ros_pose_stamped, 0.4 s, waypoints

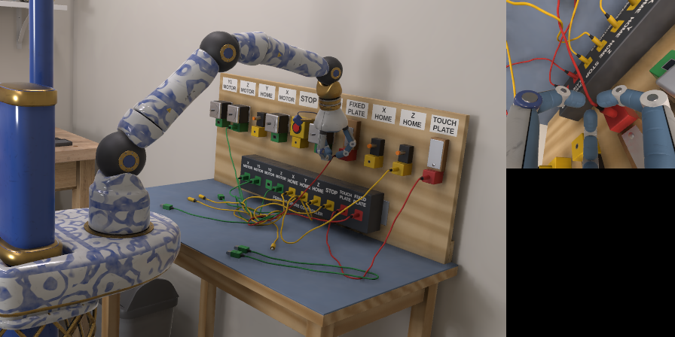R 670 -105 221, 25 4 -97, 96 15 25, 18, tips 0 -16 133, 15 9 132, -15 9 132. Base. Camera -689 -1252 582, 66 71 -23, 74 -67 7
pose: {position: {x: 0.6700, y: -0.1054, z: 0.2210}, orientation: {x: 0.645, y: 0.754, z: 0.098, w: 0.083}}
gripper: {position: 0.0176}
thumb: {thumb_x: 0.0000, thumb_y: -0.0160, thumb_z: 0.1327}
index: {index_x: 0.0149, index_y: 0.0085, index_z: 0.1324}
middle: {middle_x: -0.0150, middle_y: 0.0085, middle_z: 0.1323}
base: {forward: 0.0000, left: 0.0000, turn_left: 0.000}

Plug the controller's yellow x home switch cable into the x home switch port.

pose: {position: {x: 0.6668, y: -0.1051, z: 0.2229}, orientation: {x: 0.644, y: 0.754, z: 0.098, w: 0.083}}
gripper: {position: 0.0167}
thumb: {thumb_x: 0.0000, thumb_y: -0.0163, thumb_z: 0.1329}
index: {index_x: 0.0139, index_y: 0.0085, index_z: 0.1324}
middle: {middle_x: -0.0148, middle_y: 0.0079, middle_z: 0.1319}
base: {forward: 0.0003, left: -0.0001, turn_left: 0.000}
